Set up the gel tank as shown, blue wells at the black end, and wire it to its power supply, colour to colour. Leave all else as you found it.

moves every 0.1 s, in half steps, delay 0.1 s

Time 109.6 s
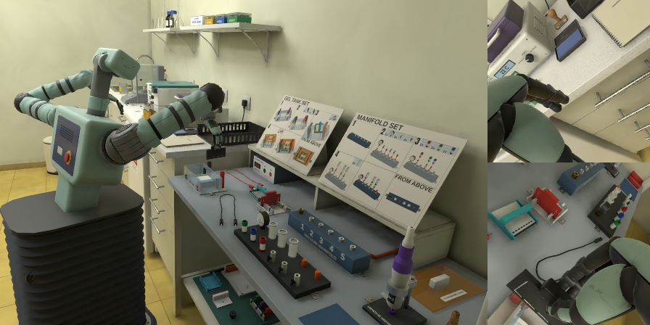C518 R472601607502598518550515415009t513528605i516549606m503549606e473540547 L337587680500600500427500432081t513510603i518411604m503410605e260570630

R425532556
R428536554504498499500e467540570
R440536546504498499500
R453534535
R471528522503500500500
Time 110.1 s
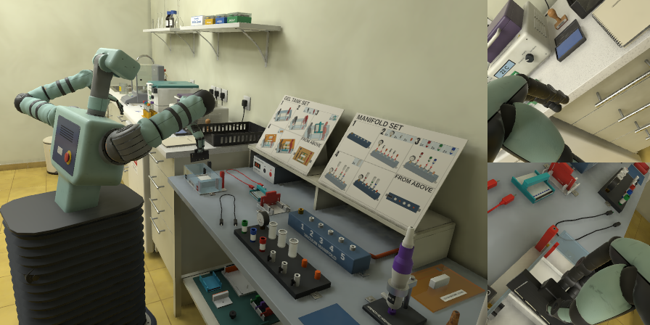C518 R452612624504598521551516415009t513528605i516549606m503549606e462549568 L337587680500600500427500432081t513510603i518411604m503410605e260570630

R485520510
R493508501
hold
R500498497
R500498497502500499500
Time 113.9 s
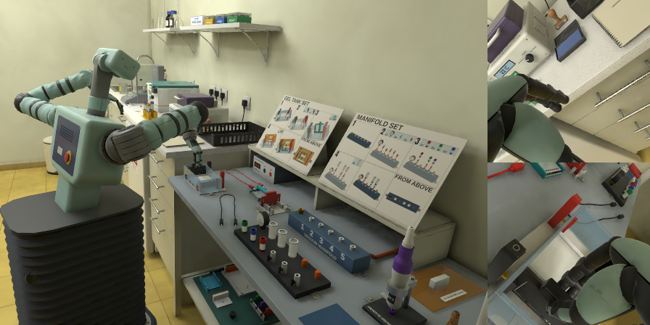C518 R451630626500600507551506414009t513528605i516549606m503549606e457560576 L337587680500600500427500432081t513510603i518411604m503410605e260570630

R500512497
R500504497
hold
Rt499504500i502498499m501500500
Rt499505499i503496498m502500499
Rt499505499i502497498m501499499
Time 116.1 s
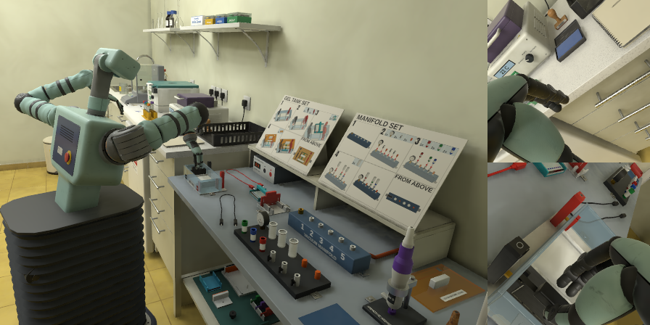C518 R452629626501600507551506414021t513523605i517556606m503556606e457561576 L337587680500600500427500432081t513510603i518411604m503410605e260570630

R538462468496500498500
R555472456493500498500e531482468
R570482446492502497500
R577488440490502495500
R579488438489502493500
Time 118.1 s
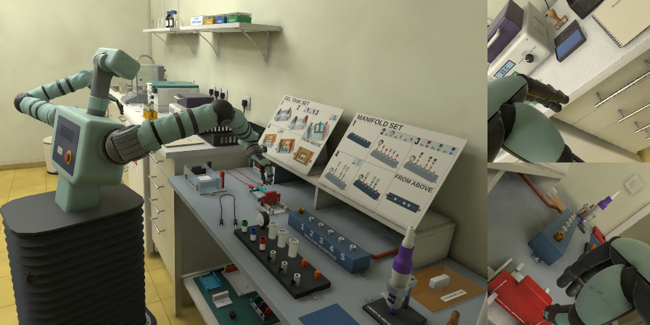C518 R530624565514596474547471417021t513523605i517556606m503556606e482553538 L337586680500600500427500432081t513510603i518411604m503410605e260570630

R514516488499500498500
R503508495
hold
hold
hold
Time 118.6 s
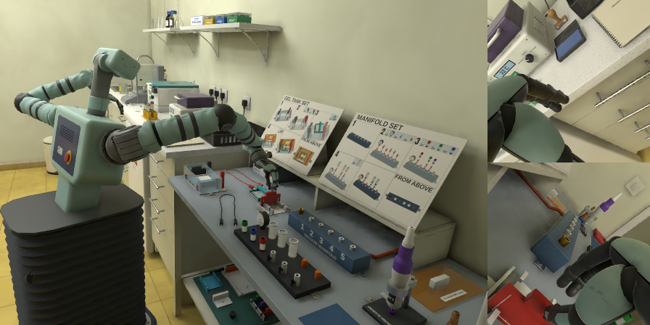C518 R533627563515595473546469417021t513523605i517556606m503556606e483555538 L337586680500600500427500432081t513510603i518411604m503410605e260570630

hold
hold
R499498498
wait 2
R499508498t500499500i501501500m501501500
R499520498t500498500m501502500
R499522498
R500518497m500501500
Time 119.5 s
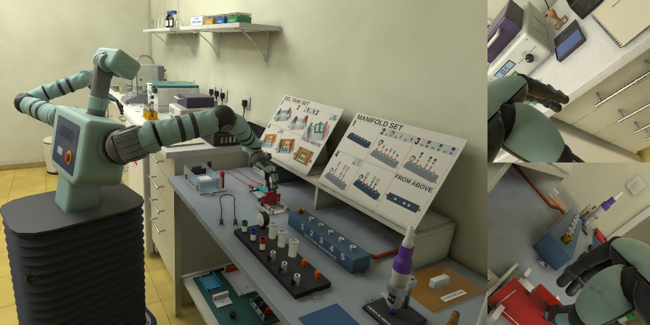C518 R533630563515595473546469417023t513522605i518557606m504557606e483558539 L337587680500600500427500432081t513510603i518411604m503410605e260570630

R500508497
R499500498
hold
hold
Rt500507500i500495500m500495500
Rt501509500i500491500m500491500
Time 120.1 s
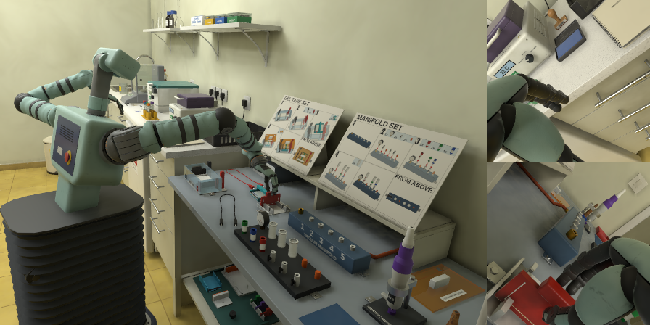C518 R533632563515595473546469417024t513521605i518557606m504558606e484559539 L337586680500600500427500432081t513510603i518411604m503410605e260570630

hold
hold
Rt500506499i499494498m500496499
Rt500509498i499494498m500495498
Rt500512496m500494497
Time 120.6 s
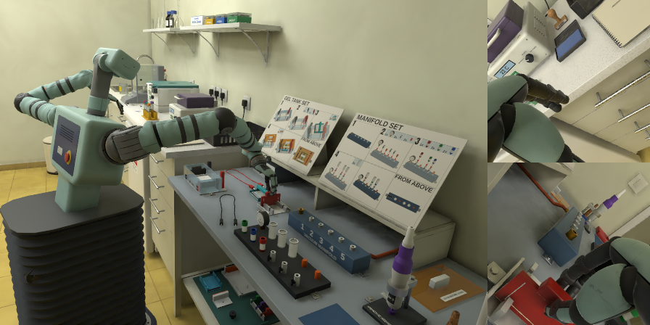C518 R533632563515595473546469417011t513526606i518550606m504550606e484559539 L337587680500600500427500432081t513510603i518411604m503410605e260570630

Rt501514495m500493497
Rt501516493m500493496
Rt501518492
hold
hold
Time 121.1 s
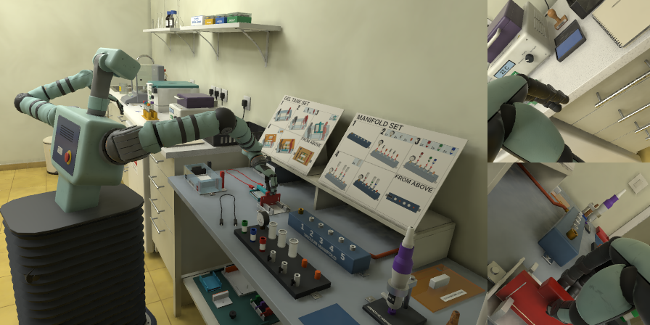C518 R533632563515595473547470417010t513528604i518550606m503550605e484559539 L337587680500600500427500432081t513510603i518411604m503410605e260570630

R500486497
R499476498
R488468502
R477462507
R459460517500500497500
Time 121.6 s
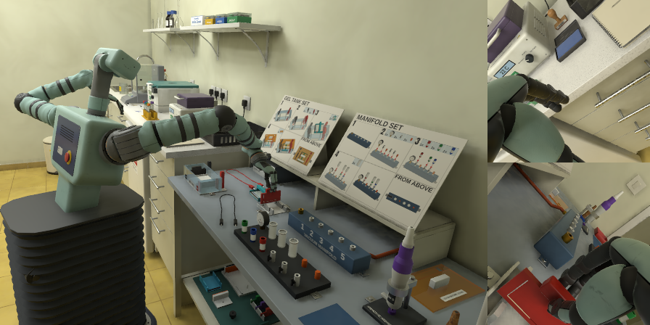C518 R531627564515595473547470417009t513529603i518551606m503550605e482554539 L337586680500600500427500432081t513510603i518411604m503410605e260570630

R441462524503500497500
R427468531503500497500
R415474536503500497500e483476517
R409478538503500497500e483482523
R409480538503500497500e481484527
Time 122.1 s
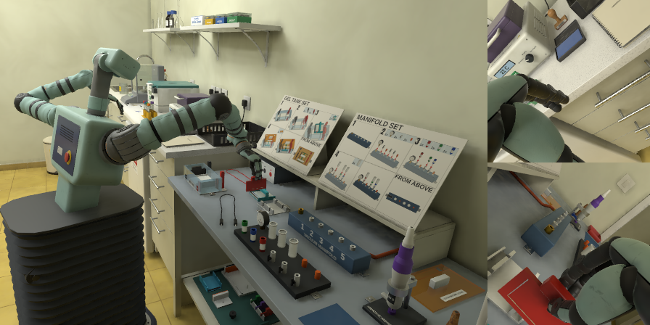C518 R515619572518595476546470417009t514529603i518551606m503550605e479546541 L337587680500600500427500432081t513510603i518411604m503410605e260570630

R410480540503500497500
R409480538503498497500
R407480539504498499500
R407482539504500499500
R410484537503500497500
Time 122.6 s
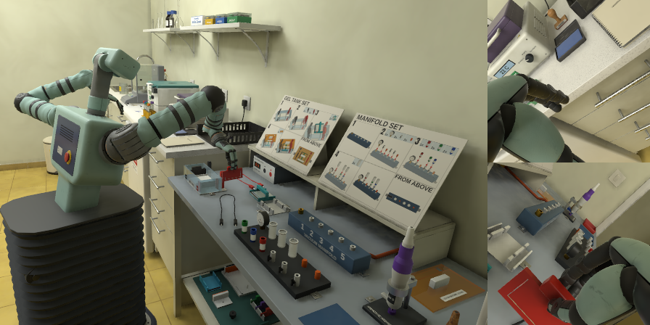C518 R488614584522595480547471416009t514529603i518551606m503550605e470541552 L337587680500600500427500432081t513510603i518411604m503410605e260570630

R415490536503500497500
R427496531504500499500
R443504522
R464510513503500500500
R481512506
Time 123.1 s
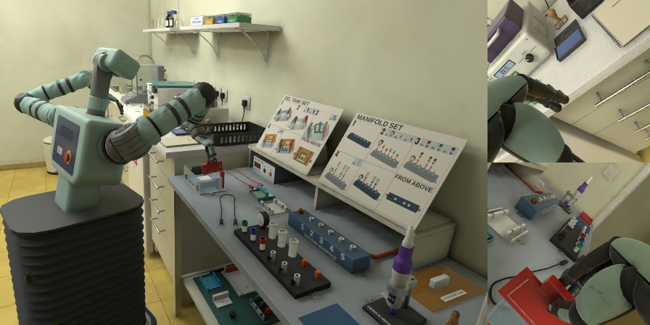C518 R469613593525595482546472416009t514529603i518551606m503550605e464542561 L337587680500600500427500432081t513510603i518411604m503410605e260570630

R493506501
hold
hold
R500502497498494501500
R499508498497488500500
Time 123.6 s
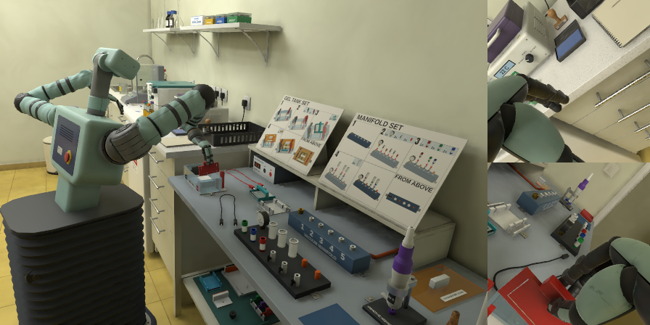C518 R467615594524595483547473416009t514529603i518552606m503550605e464543562 L337587680500600500427500432081t513510603i518411604m503410605e260570630

R497510497497490500500
R497508497e505514503
R496506495501498502500
R495502494
R496500495498500501500
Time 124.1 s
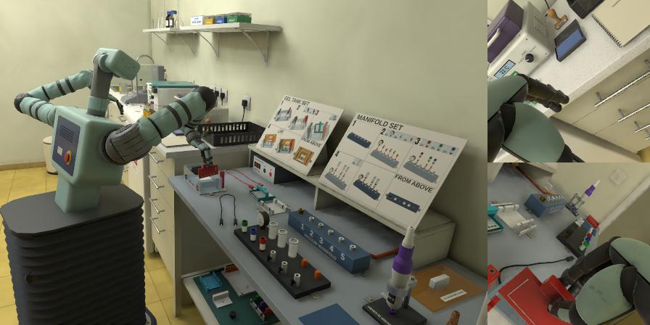C518 R466618594525595483552472419009t514529603i518552606m503550605e465545562 L337587680500600500427500432081t513510603i518411604m503410605e260570630

R499500496497500503500
R500500497497500505500
R503502500498500507500
R504502499498500507500
R504502499497500505500
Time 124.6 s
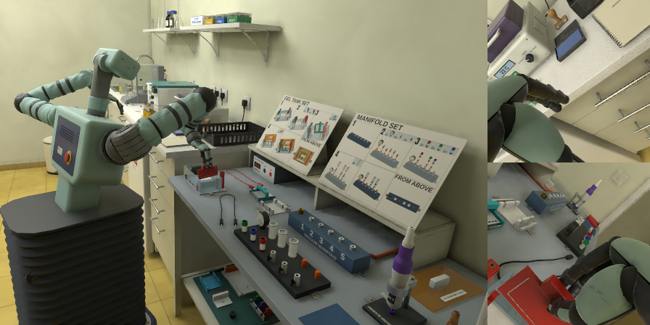C518 R466619594521596481554472420009t514529603i518552606m503550605e465545563 L337587680500600500427500432081t513510603i518411604m503410605e260570630

R503500497497500505500
R503500497497500505500
R504502499498500504500
R503502500498500504500
R503504500
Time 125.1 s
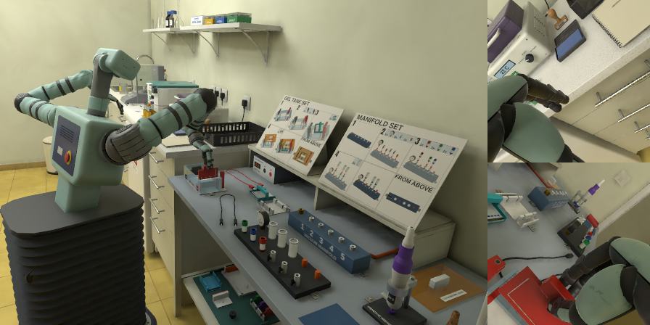C518 R467620594516596478555473421009t514529603i518552606m503550605e465546563 L337587680500600500427500432081t513510603i518411604m503410605e260570630

R504508499
R502514499
R502518499
R502524499
R500530497
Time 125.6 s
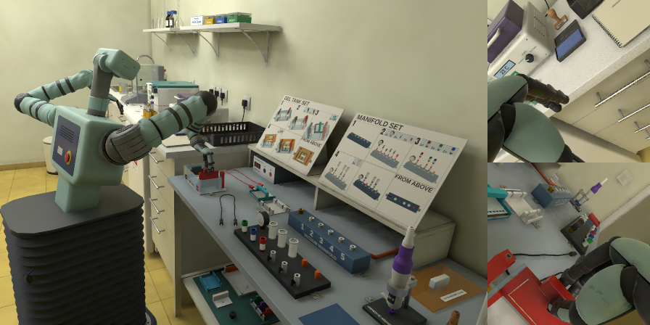C518 R468624595515596477555473421009t514529603i518552606m503550605e466549564 L337587680500600500427500432081t513510603i518411604m503410605e260570630

R500532497
R500530497501500502500
R500522497
R499512498
R499504498
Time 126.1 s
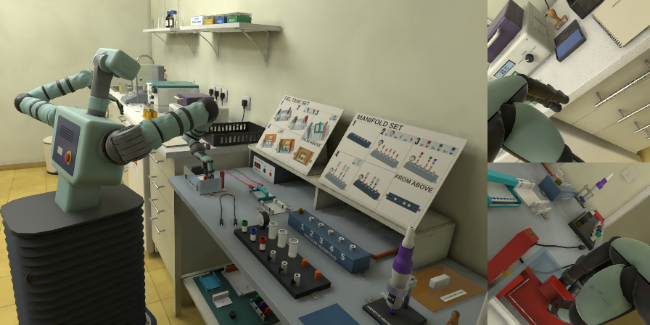C518 R468632595515596477555473421009t514529603i518552606m503550605e467556566 L337587680500600500427500432081t513510603i518411604m503410605e260570630

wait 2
Rt499500500i500497499m500499500
Rt500501500i500499500m500499500
Rt500499500i500501500m500501500
Rt500499500i500502500m500501500
Rt500498500i500502500m500502500
Rt500498500i500503500m500503500
Rt500497500i500503500m500504500
Rt500499500
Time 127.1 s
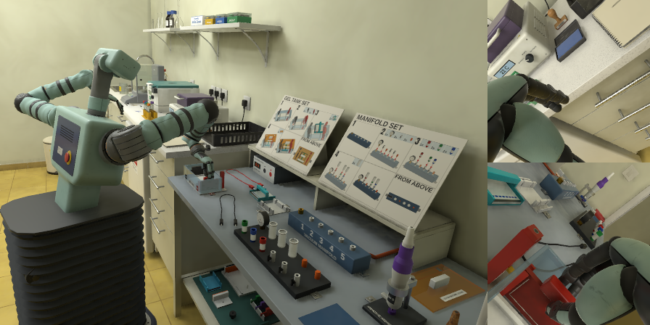C518 R468633595515596478555473421015t513526604i518555607m503553605e467556566 L337587680500600500427500432081t513510603i518411604m503410605e260570630

Rm500504500
Rm500504500
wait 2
R502492496m500503501
R502482496
R502470496500498500500i500502499m500500501
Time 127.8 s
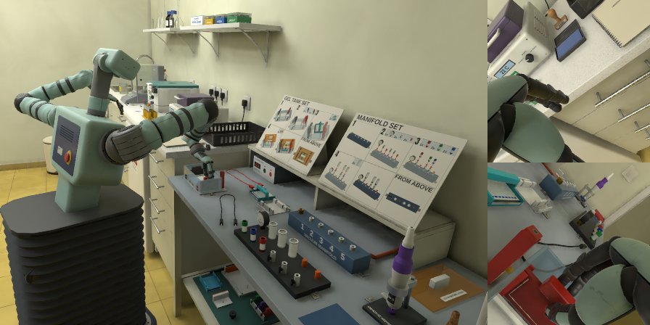C518 R468632595515596477555473421019t513525604i518557607m503557605e467556566 L337587680500600500427500432081t513510603i518411604m503410605e260570630

R505460496500496500500t500499500i500500499m500499500
R515456495501490502500m500498500
R523460493503482503500t499498501i500499500
R535468491504476502500i500499500
R545476491505470503500e522482461
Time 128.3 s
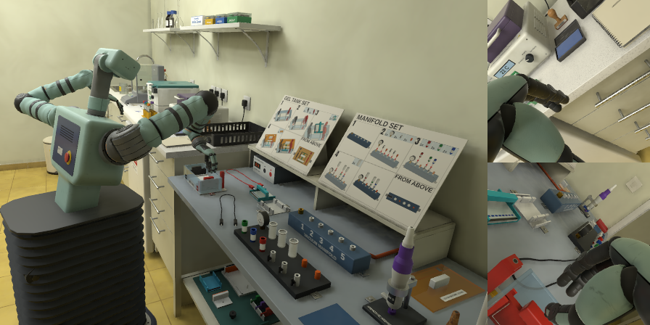C518 R471623594515597480562475426020t513524604i518557606m503556605e467547561 L337587680500600500427500432081t513510603i518411604m503410605e260570630

R549484490504468505500m501500500
R551490488504466505500i500499500
R552496490504466505500
R550500491505466506500
R549506490505464506500
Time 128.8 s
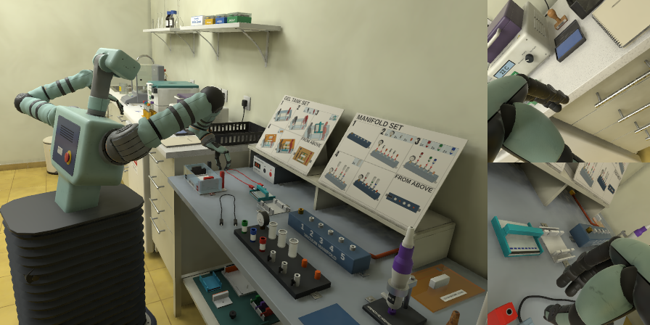C518 R486620592516598489584481450020t513523605i518556606m504556605e475543546 L337587680500600500427500432081t513510603i518411604m503410605e260570630

R551510488504464505500
R549512490502466506500
R549512490502466506500
R552512490502466506500
R552512490502466506500
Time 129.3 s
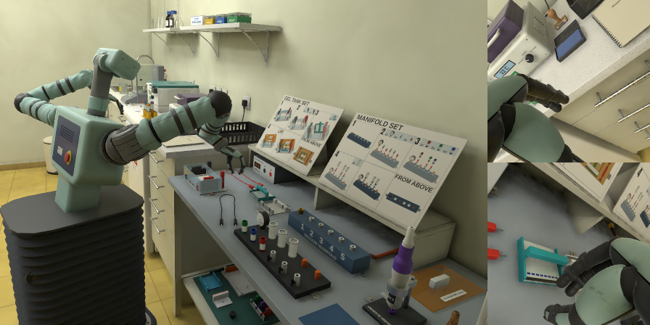C518 R500623590512599496597488481020t513523605i518556606m504556605e481546531 L337587680500600500427500432081t513510603i518411604m503410605e260570630

R550512491504466507500
R550512491504466507500
R552512490501466507500
R552512490500464506500
R550512491500466506500
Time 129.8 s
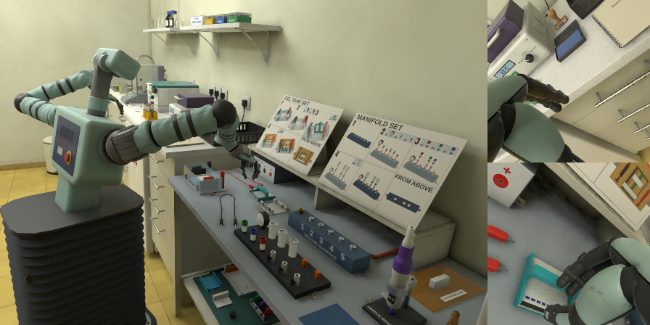C518 R513627589506600500599494510020t513523605i518556606m504556605e485550520 L337586680500600500427500432081t513510603i518411604m503410605e260570630

R549514493501468507500
R542516493502472506500
R533516493501478504500
R520516496501486502500
R512514498500492500500
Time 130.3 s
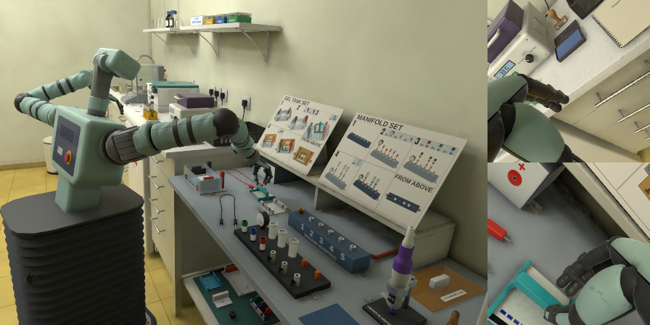C518 R525633587500600500592500539020t513523605i518556606m504556605e487556512 L337586680500600500427500432081t513510603i518411604m503410605e260570630

hold
hold
hold
hold
R499508498t500498500i500502500m500502500
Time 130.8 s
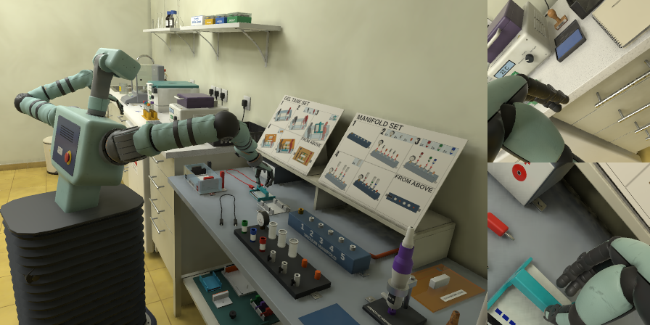C518 R526634587500600500591500541020t513523605i518556606m504556605e487557512 L337586680500600500427500432081t513510603i518411604m503410605e260570630

R497518497t500495500i500505500m500505500
R497518497
R499514498
R500508497
hold
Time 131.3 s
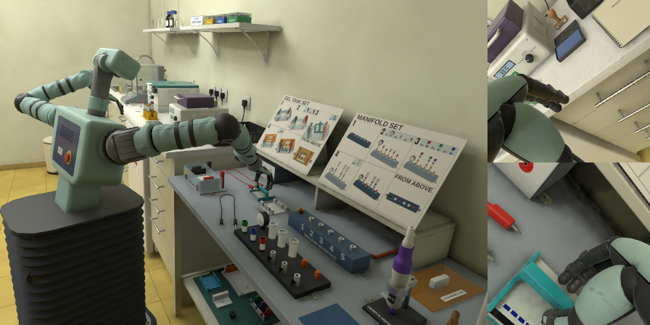C518 R526639587500600500591500541029t512518605i518560606m504560605e487559513 L337586680500600500427500432081t513510603i518411604m503410605e260570630

hold
hold
Rt501512500i500489500m500488500
hold
Ri500489500m500489500
hold
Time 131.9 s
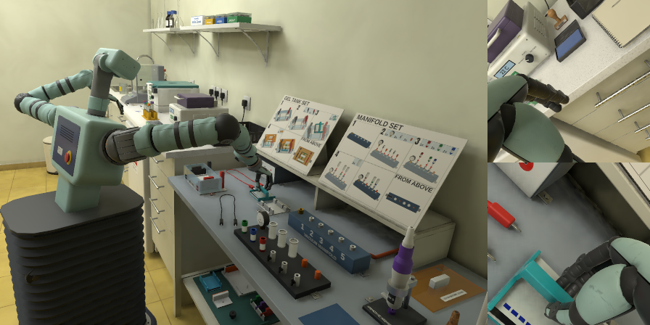C518 R526639587500600500591500541011t513527605i518551606m504551606e488559513 L337586680500600500427500432081t513510603i518411604m503410605e260570630

Rt501507499i500495499m499494499
Rt501511497i500494498m499493497
Rt501514496m500491496
Rt501517494m501491495
Rt501518493m501491494
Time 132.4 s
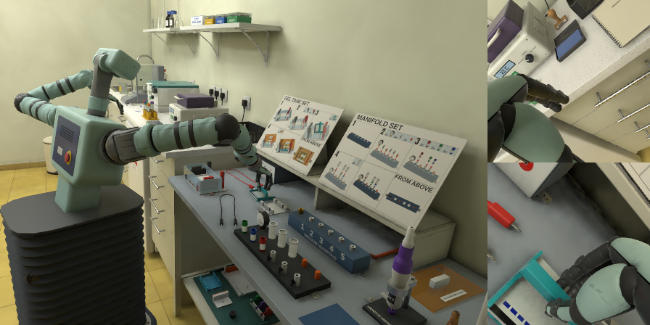C518 R526639587500600500591500541009t514528605i518550606m503549606e488559513 L337586680500600500427500432081t513510603i518411604m503410605e260570630

Rt501519492m501490493
hold
R499496498
R499494498
R499488498
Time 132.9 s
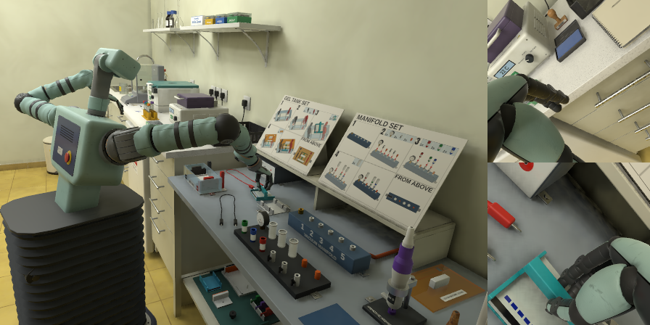C518 R526639587500600500591500541008t515529604i518551606m503549604e488559513 L337586680500600500427500432081t513510603i518411604m503410605e260570630

R496478498500502500500
R488468502501506502500
R478462505503512500500
R465458509502520499500
R455458512501526502500
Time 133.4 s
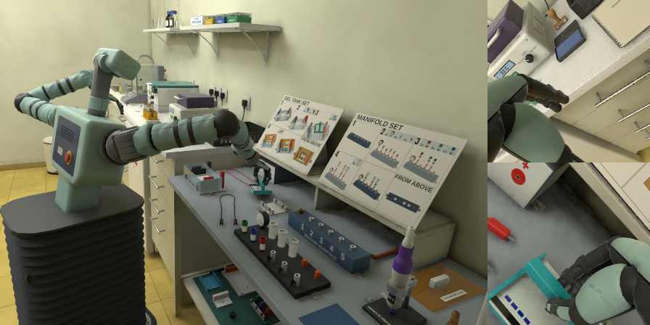C518 R523632588500600501594500534008t515529604i518551606m503548604e487556513 L337586680500600500427500432081t513510603i518411604m503410605e260570630

R446458517501530502500
R440458519503534500500
R437460519503536500500
R439460518503536500500
R439462518503534500500
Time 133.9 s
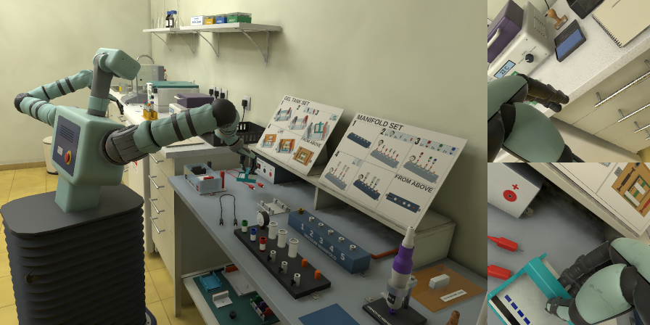C518 R507621593500600504600499504008t515529604i518551606m503548604e484549520 L337587680500600500427500432081t513510603i518411604m503410605e260570630

R439468518501534502500
R437474519501536502500
R437480519502536499500
R437488519502536499500
R439494518503536500500
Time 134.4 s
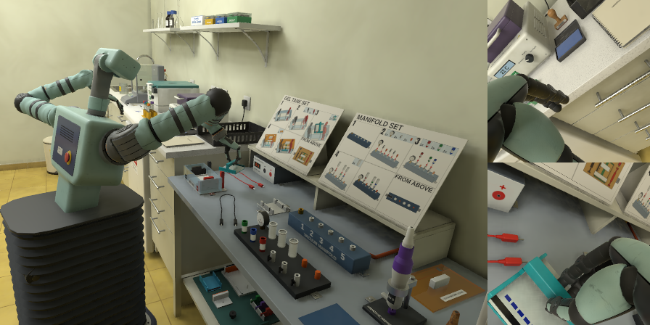C518 R491615599503600506596499471008t515529604i518551606m503548604e479542534 L337587680500600500427500432081t513510603i518411604m503410605e260570630

R439498518503536500500
R439498518502534499500
R441500516502534499500
R439502518502534499500
R439504518503534497500
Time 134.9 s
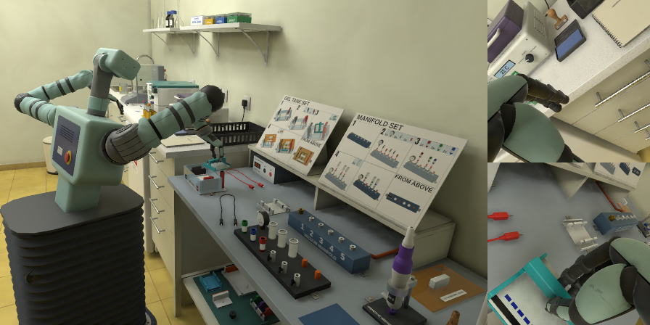C518 R474615605506600507580499440008t515529604i518551606m503548604e472542549 L337587680500600500427500432081t513510603i518411604m503410605e260570630

R442506515503534497500
R449510514503530500500
R459514511503524500500
R471514506502516499500
R481512503500510500500
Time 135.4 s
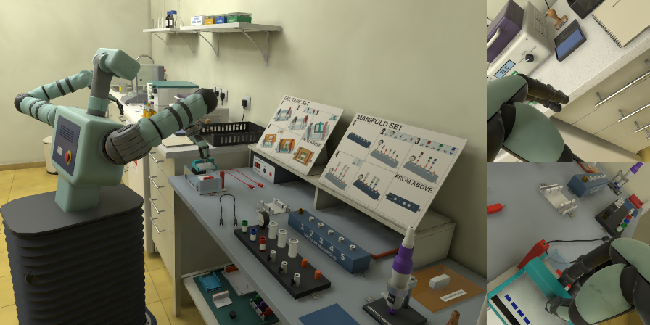C518 R460619610510599506560499420008t515529604i518551606m503548604e465547563 L337587680500600500427500432081t513510603i518411604m503410605e260570630

hold
hold
hold
hold
R497502497502496493500
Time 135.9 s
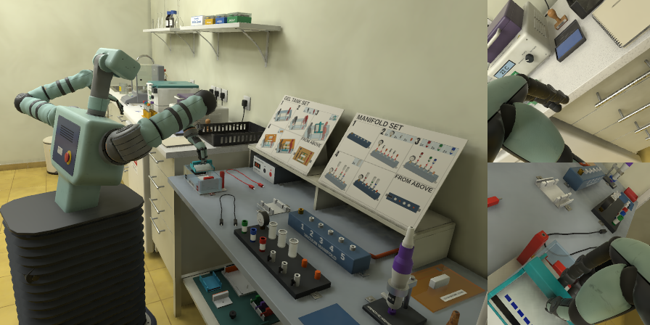C518 R459620610510599506558499419008t515529604i518551606m503548604e465548564 L337587680500600500427500432081t513510603i518411604m503410605e260570630

R497506497504492489500
R497508497502492490500
R496508495502494493500
R495504494
R494502492500500500500
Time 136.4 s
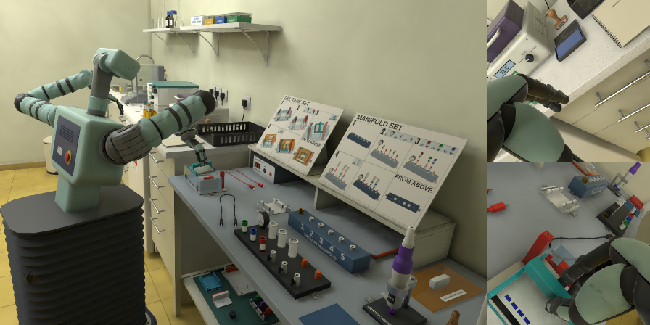C518 R458622610517598509563496422008t515529604i518551606m503548604e464548565 L337587680500600500427500432081t513510603i518411604m503410605e260570630

R496502495497500503500
R497502497497500505500
R500500497498500507500
R502500499498500507500
R502502499497500505500
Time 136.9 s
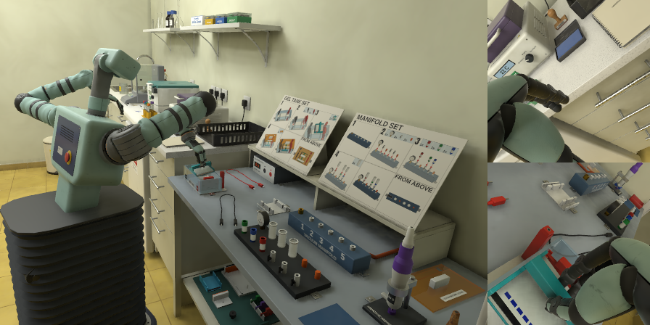C518 R458624610513599507563497422008t515529604i518551606m503549604e464549566 L337587680500600500427500432081t513510603i518411604m503410605e260570630

R502502499497500505500
R502502499497500508500
R503502497497500508500
R503502497
R502504499498500501500
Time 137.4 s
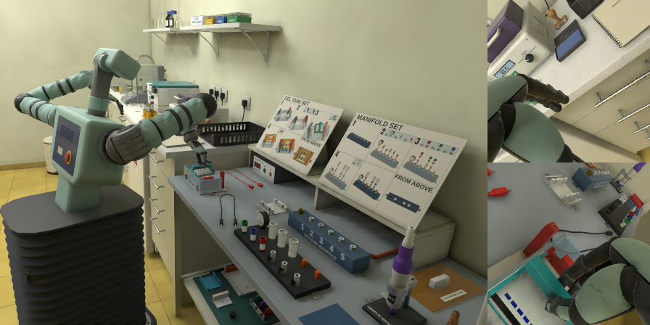C518 R458625610507600503563498422008t515529604i518551606m503549604e465551566 L337587680500600500427500432081t513510603i518411604m503410605e260570630

R502512499493500498500
R500518500490500495500
R498520501490500495500
R498518501493500495500
R500510500
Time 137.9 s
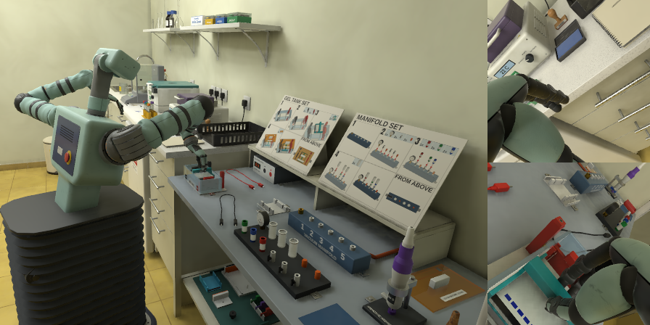C518 R458630611510599496563491423008t515529604i518552606m503548604e462554570 L337587680500600500427500432081t513510603i518411604m503410605e260570630

R499504498501500502500
R499502498505500503500
R500502497510500505500
R502504496510500505500
R502504496508500503500t495501501m501498502
